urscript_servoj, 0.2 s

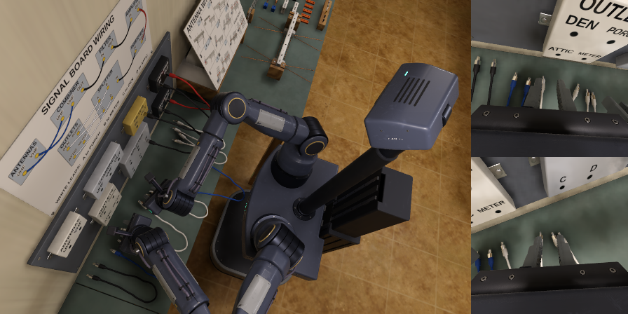R joints -27 72 41 75 -91 81 108, 514 154 927, 55 -18 -82, -30 -95 0, 24. L joints 65 46 72 110 -86 40 47, 540 290 936, 57 -15 -81, -1 -99 17, 24. Torso joints 507. Base. Camera 286 410 1985, 0 -43 -91, -94 -31 15
servoj([-0.4640, 1.2538, 0.7198, 1.3144, -1.5910, 1.4115, 1.8836]) # right
rq_move(199) # right
servoj([1.1388, 0.7977, 1.2541, 1.9181, -1.5053, 0.7055, 0.8184]) # left
rq_move(199) # left
set_torso([0.507])
set_base([0.000, 0.000, 0.0000])

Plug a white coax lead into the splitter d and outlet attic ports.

servoj([-0.4978, 1.3622, 0.6847, 1.2310, -1.6251, 1.3797, 1.9228]) # right
servoj([1.1625, 0.8768, 1.1793, 1.8936, -1.5933, 0.6469, 0.7958]) # left
